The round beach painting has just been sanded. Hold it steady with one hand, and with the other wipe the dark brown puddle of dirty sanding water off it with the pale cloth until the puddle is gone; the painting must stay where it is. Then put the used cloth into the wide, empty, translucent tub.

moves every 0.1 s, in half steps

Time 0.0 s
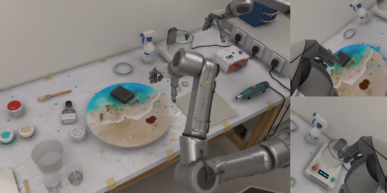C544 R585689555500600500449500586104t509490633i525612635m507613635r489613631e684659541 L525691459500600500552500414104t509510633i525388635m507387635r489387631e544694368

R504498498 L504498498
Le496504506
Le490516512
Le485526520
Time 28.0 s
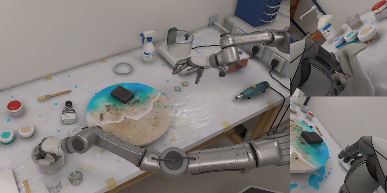C544 R556733526463593509410462523104t509490633i525613635m507612635r489613631e677692551 L407762428466594504593534488022t516466633i526429635m507427635r489426632e534731402

Lt497519501i498492500m500492500
Lt497515501i499497500m500498500
Lt498513501
L506488498t498508501i500499500m500499501
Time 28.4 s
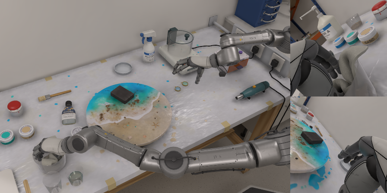C544 R556733526463593509410462523104t509490633i525613635m507612635r489613631e678692551 L407762428466594504593534488037t514476633i525423635m506424635r489425631e534730402

L508472498t500492500i500504500m500501500r500503500e496484494
L510452500t502479496i499509498m500504499
L512434498t503470492i499514497m500507498
L516418498t500487497i500503500m500498500r500494502
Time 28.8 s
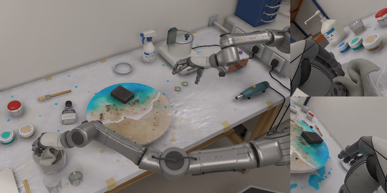C544 R556733526463593509410462523104t509490633i525613635m507612635r489613631e678692551 L408751428466594504593534488008t518455629i524434633m506428634r489427631e533726398

L520406497t494524506i501477505m500478503r500476503
L530402495t491547506i501459503m500467503r500468501
L542404493t492548502i500461499m500467500r500475499
L550414491t495531497i500478496m500480498r500482497
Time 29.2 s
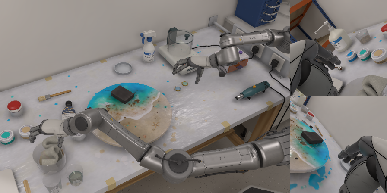C544 R556733526463593509410462523104t509490633i525613635m507612635r489613631e678692551 L415731428465594504593535488094t510502635i525391636m507393637r488395633e534718390

L556426492r500490498
L554438492
L550448493
L544458493e513472466
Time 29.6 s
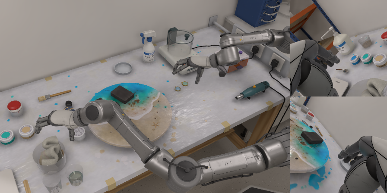C544 R556733526463593509410462523104t509490633i525613635m507612635r489613631e678692551 L425718427465594504593535488104t509510633i525390636m507387635r488387631e537712379

L536466493
L524478495
hold
hold
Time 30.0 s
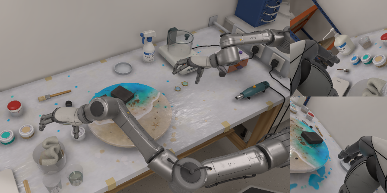C544 R556733526463593509410462523104t509490633i525613635m507612635r489613631e678692551 L428715426466594504593535488104t509510633i525390636m507387635r488387631e539708374

hold
hold
L504496496
L504496494
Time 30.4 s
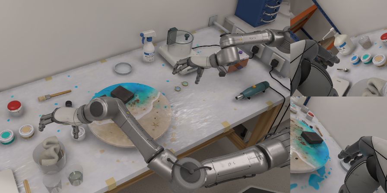C544 R556733526463593509410462523104t509490633i525613635m507612635r489613631e678692551 L428715426466594504593534488104t509510633i525390636m507387635r488387631e539708374

hold
hold
hold
hold
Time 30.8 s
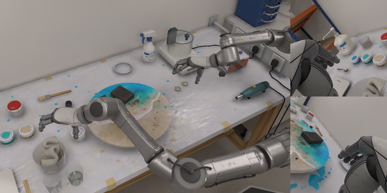C544 R556733526463593509410462523104t509490633i525613635m507612635r489613631e678692551 L428715425466594504593534488104t509510633i525390636m507387635r488387631e539707374

hold
hold
hold
hold
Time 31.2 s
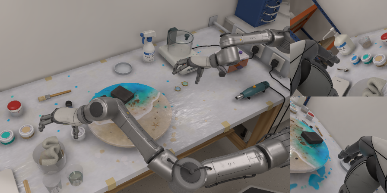C544 R556733526463593509410462523104t509490633i525613635m507612635r489613631e678692551 L428715425466594504593534488104t509510633i525390636m507387635r488387631e539707374

hold
hold
hold
hold
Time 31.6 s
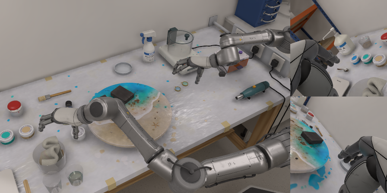C544 R556733526463593509410462523104t509490633i525613635m507612635r489613631e678692551 L428715426466594504593534488104t509510633i525390636m507387635r488387631e539707374

hold
hold
hold
hold
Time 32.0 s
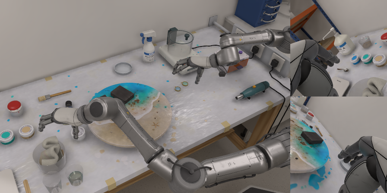C544 R556733526463593509410462523104t509490633i525613635m507612635r489613631e678692551 L428715426466594504593534488104t509510633i525390636m507387635r488387631e539707374

done
